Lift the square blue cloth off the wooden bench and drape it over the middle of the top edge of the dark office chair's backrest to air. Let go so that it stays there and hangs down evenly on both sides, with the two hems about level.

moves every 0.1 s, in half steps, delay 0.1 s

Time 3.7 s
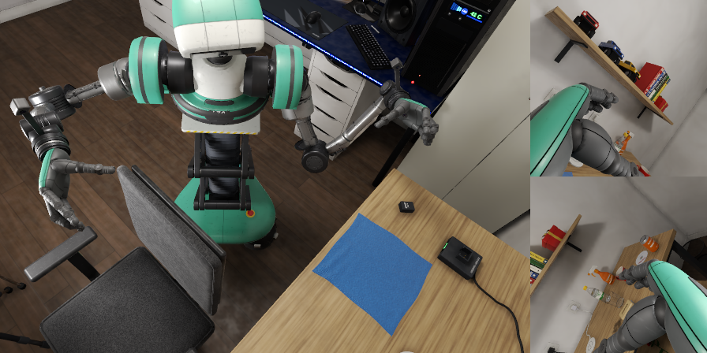C554 R427640334595503469469513406096t515488623i521606624m504606625r487607622l472604602e354682434 L595640392438498421427540556096t515512623i521394624m504394625r487393622l472396602e562723434

hold
R501492503 L501494503e503498511
R500476504e499474506 L500478504e505486527
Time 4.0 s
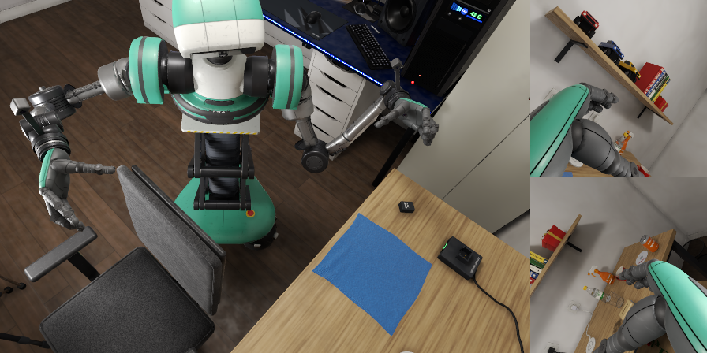C554 R427640334595503469469513406096t515488623i521606624m504606625r487607622l472604602e354682434 L595639392438498421427540556096t515512623i521394624m504394625r487393622l472396602e562723434

R500460504497500501500e498452511 L500462504498500499500e504470538
R500448504e500444507 L500450504e505460541
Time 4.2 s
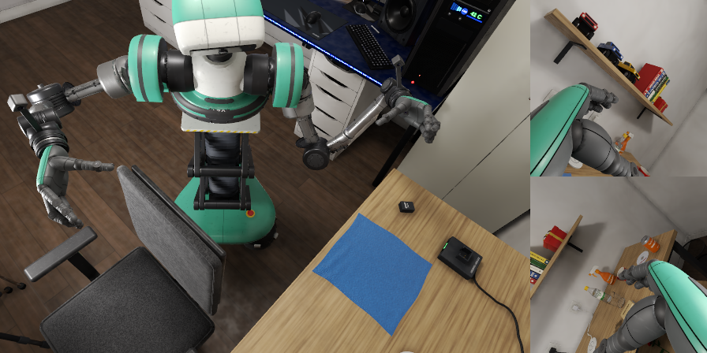C554 R427638334595503469469513406096t515488623i521606624m504606625r487607622l472604602e354680435 L595637392439498421427540556096t515512623i521394624m504394625r487393622l472396602e563722437

R500444504e502446501 L501444503e512456538
R500454500e503452502 L500454500e504458531
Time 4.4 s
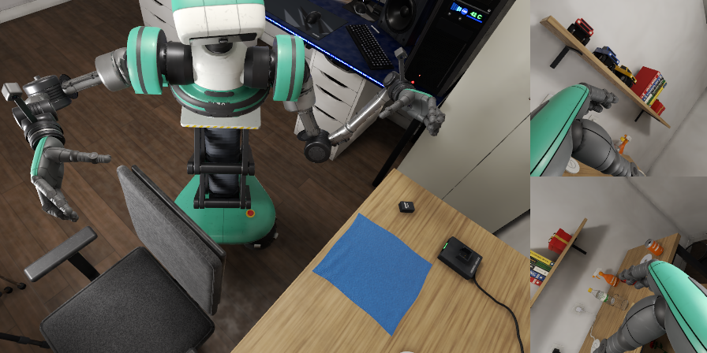C554 R427632335595503469469512406096t515488623i521606624m504606625r487607622l472604602e354674436 L595632392438497421428541555096t515512623i521394624m504394625r487393622l472396602e564717441

R499460497e503456502 L501460498e499460528
R500464496e503456502 L499462497e498460525
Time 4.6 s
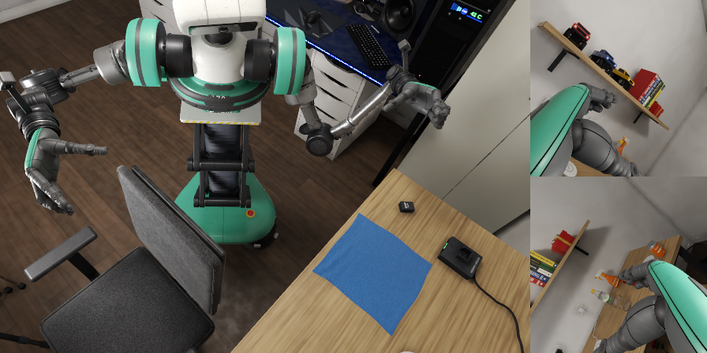C554 R427625335595503469469512406096t515488623i521606624m504606625r487607622l472604602e354668436 L595625393438497421427541555096t515512623i521394624m504394625r487393622l472396602e565712444

R499466497e502456504 L499462497e500460526
R499472497502500501500e503458507 L499472497502500501500e494464529
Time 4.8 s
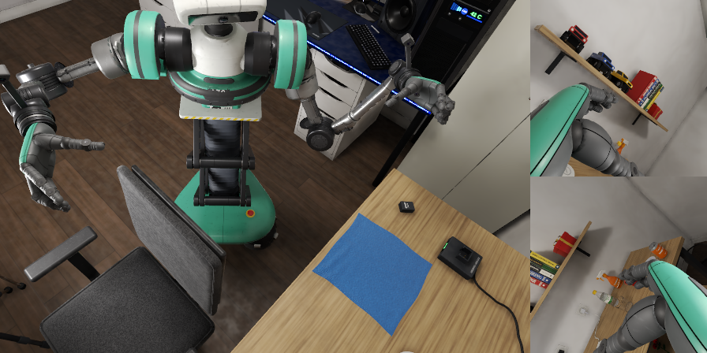C554 R427622335595503469469512406096t515488623i521606624m504606625r487607622l472604602e354664436 L595622392438497421428541555096t515512623i521394624m504394625r487393622l472396602e565708447

R499488497503500499500e500470507 L501486498e491476530
L501498498e496492518
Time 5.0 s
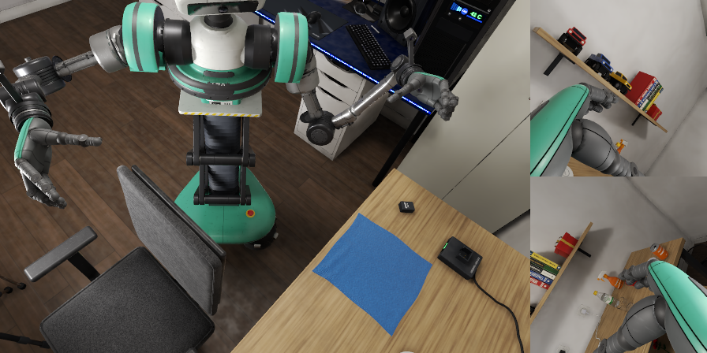C554 R427618334595503469469512406096t515488623i521606624m504606625r487607622l472604602e354659437 L595618392438498421427540556096t515512623i521394624m504394625r487393622l472396602e565704450

L499502497
hold
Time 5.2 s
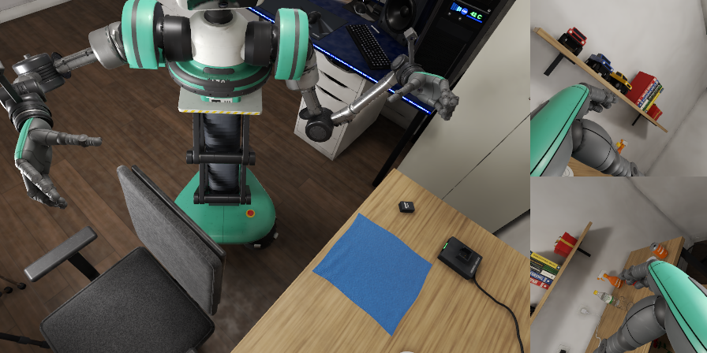C554 R427619334595503469469513406096t515488623i521606624m504606625r487607622l472604602e354657437 L595618392438498421427540556096t515512623i521394624m504394625r487393622l472396602e564702453

hold
R520508494496498507500t500501500i500499500m500499500r500499500l500499500 L500508496505496496500t500499500i500501500m500501500r500501500l500501500
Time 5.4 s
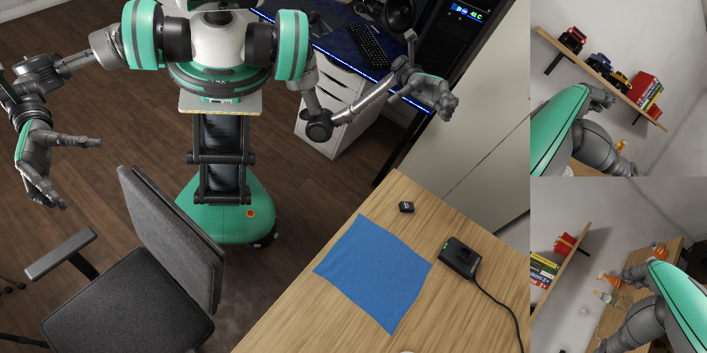C554 R427619334595503469469513406096t515488623i521606624m504606625r487607622l472604602e354658437 L595619391438498421427540556096t515512623i521394624m504394625r487393622l472396602e564703453

R546522487490494512500t500506501i500494501m500493500r500493500l500495503 L503520488511490490500t500494501i500506501m500507500r500507500l500505503
R569536477487492518500t500512501i500489501m500488500r500488500l500492504 L504532479518486486500t500489501i500511501m500512500r500512500l500508504
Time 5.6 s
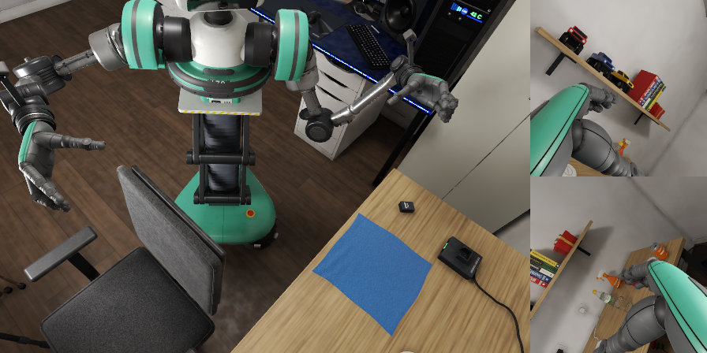C554 R430620333595505470470510405096t515489623i521604625m504606625r487606622l472603603e355658436 L595620391440501420427540555096t515511623i521396625m504395625r487394622l472397603e564703453

R584548472483490523500t500508501i500493501m500488500r500488500 L504540472523484482500t500485501i500514501m500512500r500512500
R596554471483488527500t500506500i500495500m500495500r500495500l501494503 L502548471524482480500t500491500i500508500m500506500r500506500l500505502
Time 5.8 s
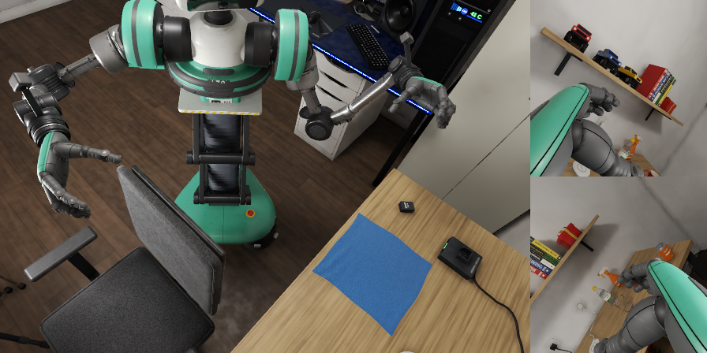C554 R436624332596509472472505404089t515494624i521599625m504599625r488599622l472600605e358662431 L596623389444508418426540554090t515506624i521401625m504401625r488400622l472400605e564703455

R601558474482488529500t500504500i500496500m500496500r500497500l500499500 L501552472525482478500t500487501i500506501m500503500r500506500l500506502
R604560480481488526500i500496500l500497501 L500554477524482477500t500498500i500501500m500502500r500502500l500505502
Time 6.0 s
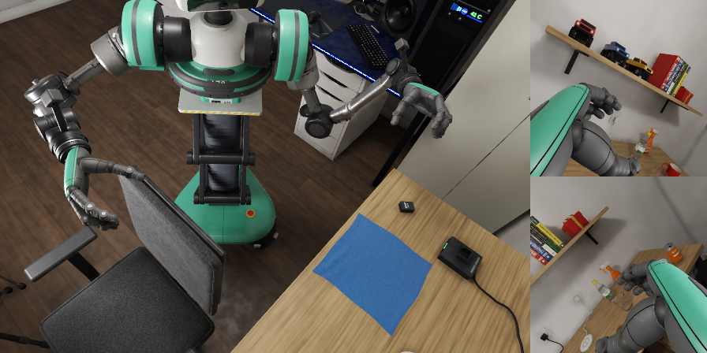C554 R449632328595519477477493403079t515500624i521594626m504594625r488594622l472595607e363666425 L596630385452523415426541553073t515496624i521410626m504407625r488407622l472405607e564704458

R607562484483486527500t500508501i500497501m500497500 L500556481523484479500t500495500i500501500r500504500
R605562488483486527500t500501500i500499500m500499500r500499500l500499501 L497558482522484481500t501482498i500509500m500505500
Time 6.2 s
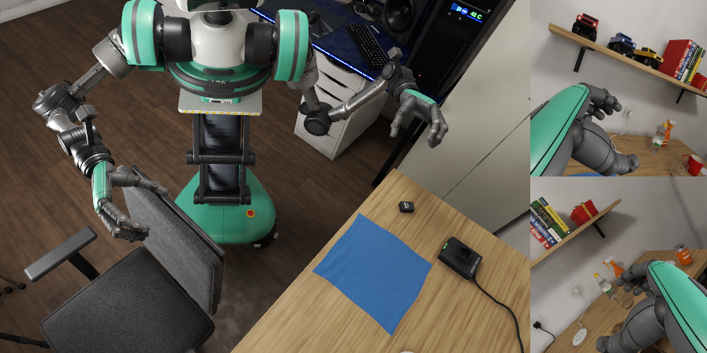C554 R461639326594526480483484403075t515502624i521592626m504592625r488593622l472594607e369669419 L597637382460534415426543552068t515492625i521411626m504408625r488409622l472408608e564704462

R605562490483488527500l501498501 L496558483520486479500t500502500i500500499m500502500
R605564495483488527500l500499500 L497560486521488478500i500499500m500502500l500501501
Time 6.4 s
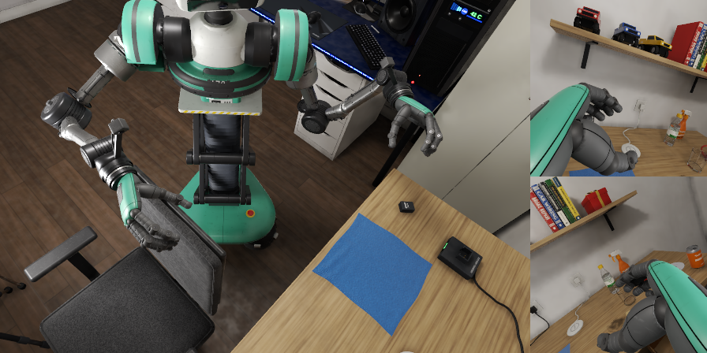C554 R472646325592535483491477403071t515504625i521591626m504591625r488592622l472594608e375671414 L597644380467544416426544551055t516483624i521416626m504411625r488411622l472409608e562705465

R604564497483486527500l500501500 L497560486520488479500
R602568500483486527500l500501500 L495564490520488479500i500499500l500501500
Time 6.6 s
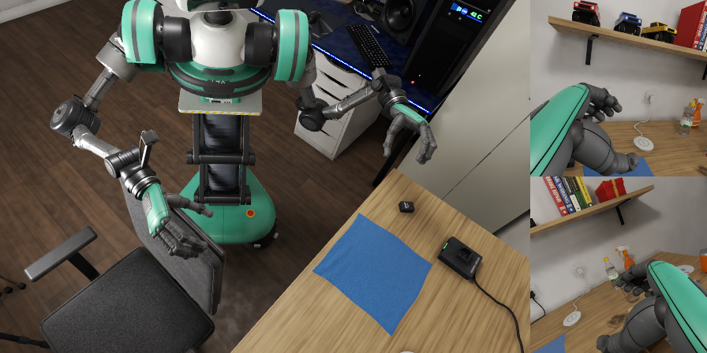C554 R484653325589543484498470405073t515503624i521591626m504591625r488592622l473592608e382673410 L597651379475553419428546552065t515492625i521412626m504411625r488411622l472409609e561706469

R601570504480486528500 L494568491520488479500
R601568509480484528500 L492568490519490481500
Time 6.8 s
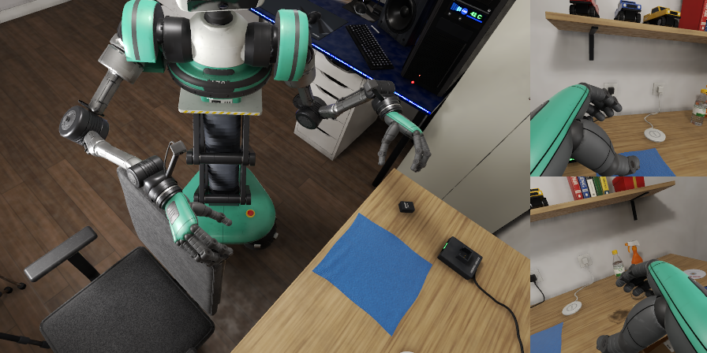C554 R495661325585551486507463407073t515502624i521591626m504591625r488592622l472594608e389674406 L597659378483560422429547552067t515494625i521412626m504411625r488411622l473412610e558707472

R600570511481484526500 L492570490517490480500
R600570511481486526500 L493570493517490480500e475502536
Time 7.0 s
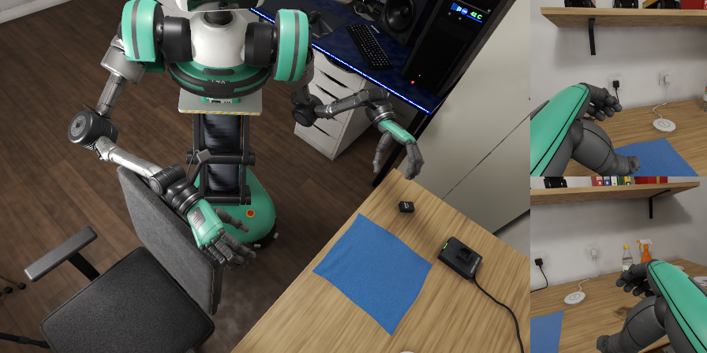C554 R503667326581557487514459410073t515502624i521591626m504591625r488592622l473593608e395675403 L596665377489565425430548553067t515494625i521412626m504411625r488411622l473413610e555708475

R597570511480486528500 L493570493517492480500e492494547
R594564512480486528500 L492568495517492480500e493494541
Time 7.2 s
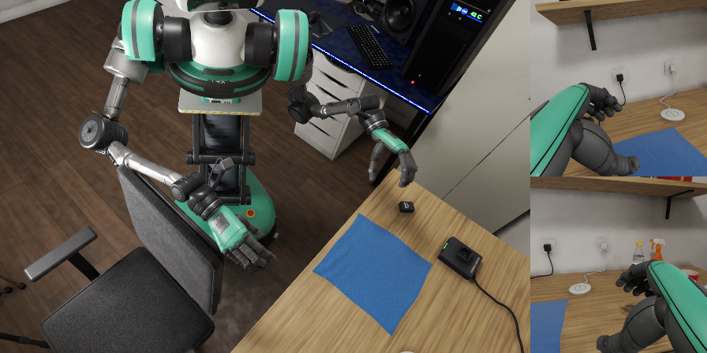C554 R516677327575565487526453415073t515502624i521591626m504591625r488592622l473593608e403675401 L595675376498572431432550554067t515494625i521412626m504411625r488411622l473413610e552708479

R591560512480484525500 L492564495517492480500e495492535
R588556515478484524500 L490560494516492482500e500490531
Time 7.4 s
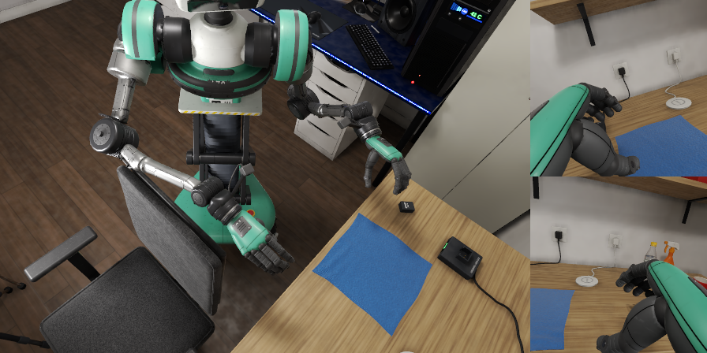C554 R527685329569571486536450421073t515502624i521591626m504591625r488592622l473593608e411675399 L595682376506576436434552555067t515494625i521412626m504411625r488411622l473414610e551707484

R583552514477486526500 L489558495516494482500e493494522
R582552516478486524500 L490558496516494482500e489498514
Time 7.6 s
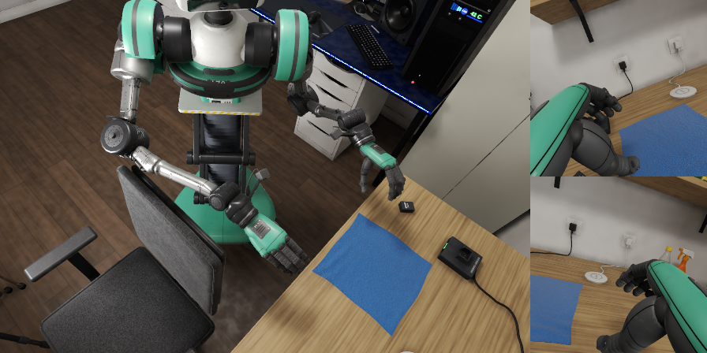C554 R536691331563576484545447428073t515502624i521591626m504591625r488592622l473593608e418674397 L594689375513579441437553557067t515494625i521412626m504411625r488411622l473414610e551706488

R581550518478484524500 L490556496516494482500e500496514
R576544515481486523500e578470497 L490550496515494483500e501496510
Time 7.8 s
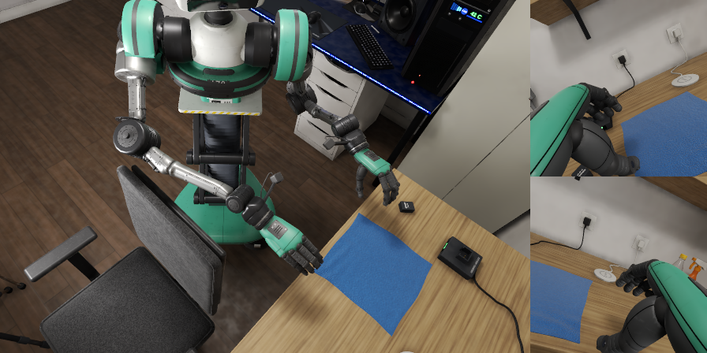C554 R545697333557580480554446436073t515502624i521591626m504591625r488592622l473593608e427672397 L593695375520582446439553558067t515494625i521412626m504411625r488411622l473414610e549706489

R567540514483488520500e573468501 L490546496514494485500e489502503
R550528510486492515500e560476507 L492534497510496488500e492502502
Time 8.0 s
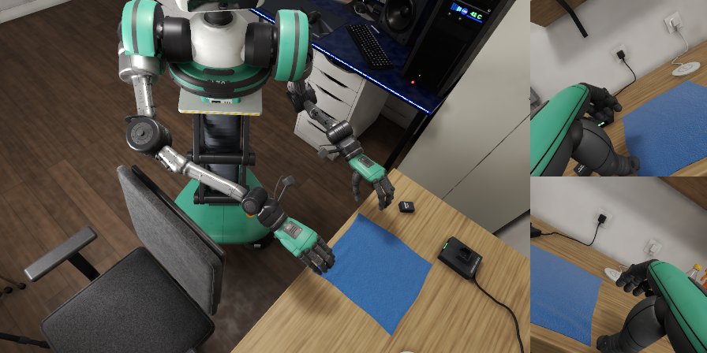C554 R553702334551583477562446443073t515502624i521591626m504591625r488592622l473593608e436669397 L593701375526583451441554560067t515494625i521412626m504411625r488411622l473414610e550706491

R532520506489494510500 L495524497507498493500e502498504
R515508502 L498512499e506498501
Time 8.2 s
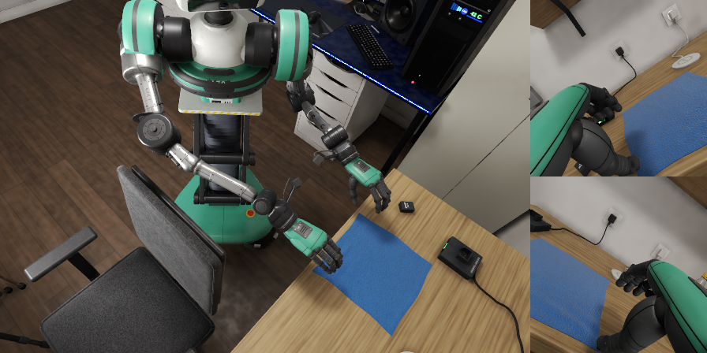C554 R558705335548584475566447447073t515502624i521591626m504591625r488592622l473593608e442666397 L592705375530584455442554561067t515494625i521412626m504411625r488411622l473414610e548706491

R504502500 L500502500501500498500e502500501
R500500500500500500500
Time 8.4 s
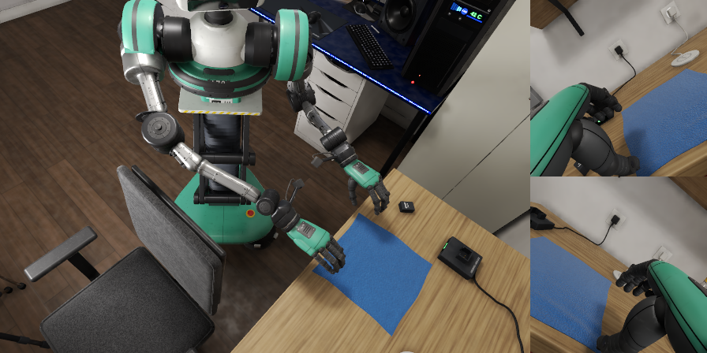C554 R559706335547584474567447449073t515502624i521591626m504591625r488592622l473593608e445665398 L592706375531584456443554562067t515494625i521412626m504411625r488411622l473414610e549706491

hold
R500500500 L499500502
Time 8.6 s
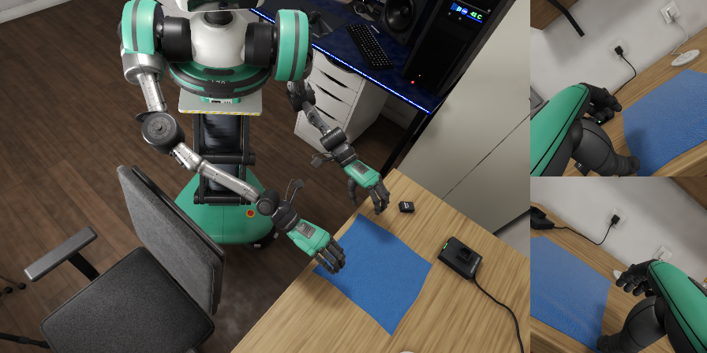C554 R559706335547584474567447449073t515502624i521591626m504591625r488592622l473593608e445665398 L592706375531584456443554562067t515494625i521412626m504411625r488411622l473414610e549706491

R500512500502500501500e499502494 L500510500e457524485
R500526500e496510488 L500524500e422546470
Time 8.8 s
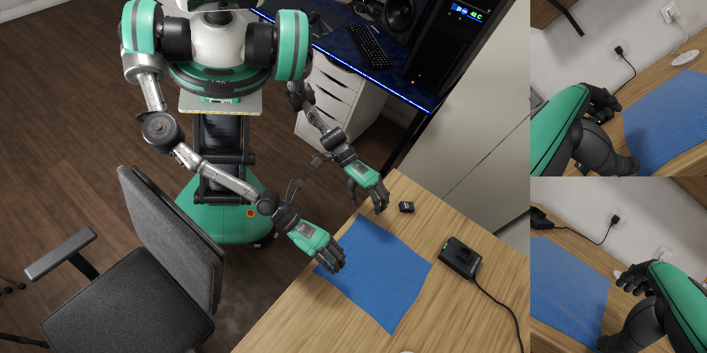C554 R559706335547584474567447449073t515502624i521591626m504591625r488592622l473593608e445665398 L592706375532584456443554562067t515494625i521412626m504411625r488411622l473414610e549706491

R498530499e493518484 L500528500e421550464
R498516499e492512486 L499516497e433536467
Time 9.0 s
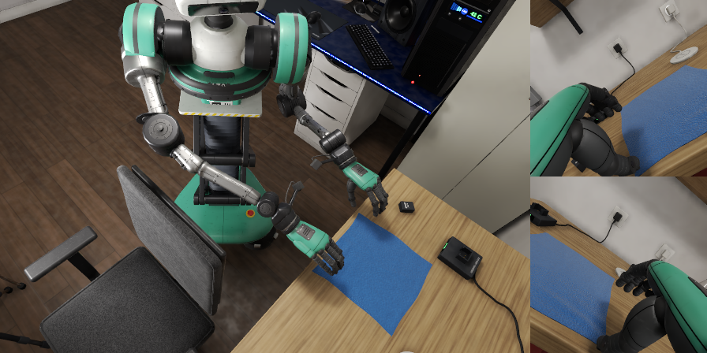C554 R559710336546585474568447449073t515502624i521591626m504591625r488592622l473593608e445666397 L592710375531584456443554562067t515494625i521412626m504411625r488411622l473414610e540711488

Re495500492 Le452518475
L501496503
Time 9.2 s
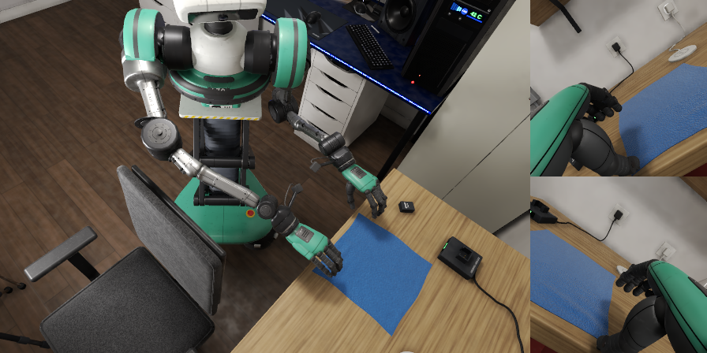C554 R559711335546585474568447448073t515502624i521591626m504591625r488592622l473593608e444668395 L592711374531584456443554562067t515494625i521412626m504411625r488411622l473414610e533715484

hold
R500500500
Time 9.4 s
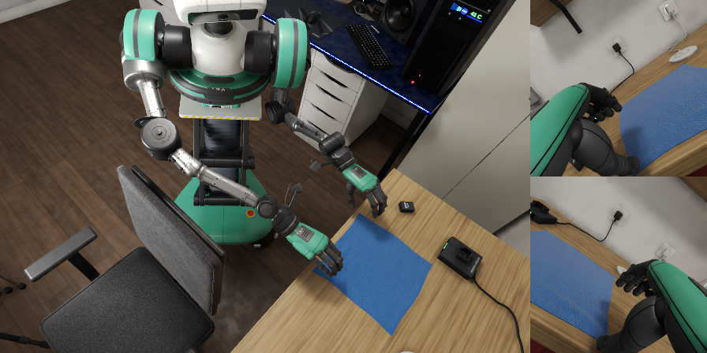C554 R559711335546585474568447449073t515502624i521591626m504591625r488592622l473593608e444668395 L592710375531584455443554562067t515494625i521412626m504411625r488411622l473414610e531716482

hold
R500504500r500499500 L498508499
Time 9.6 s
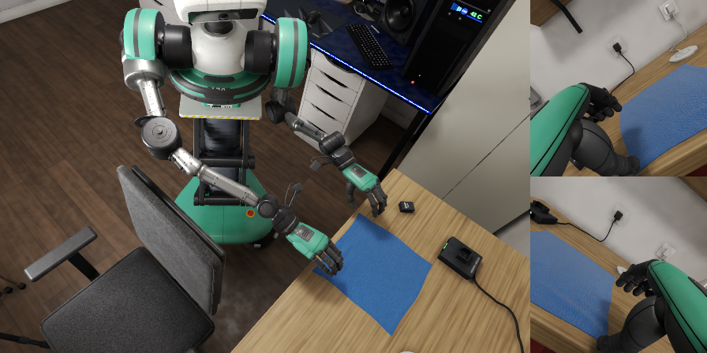C554 R559711336546585474568447449073t515502624i521591626m504591625r488592622l473593608e444668395 L592710375531584456443554562067t515494625i521412626m504411625r488411622l473414610e531715483

R497516505 L496522502e504496519
R494532510500498500500 L493536507e511490535
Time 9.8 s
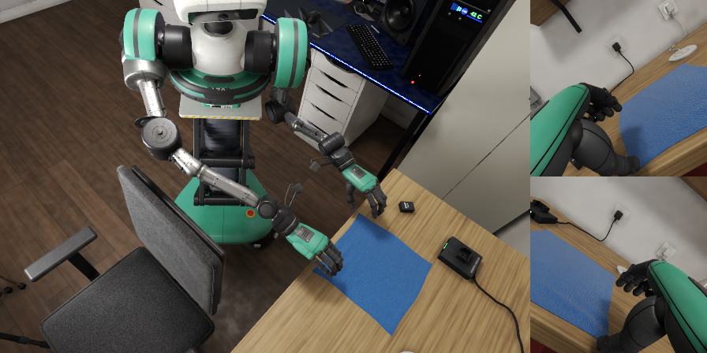C554 R559712336546585474568447449073t515502624i521591626m504591625r488591622l473593608e445668395 L592712375531584456443554562067t515494625i521412626m504411625r488411622l473414610e530715483

R491544514502498501500 L492550509e516486543
R493548512503498502500e500530512 L492556509498498499500e517486541
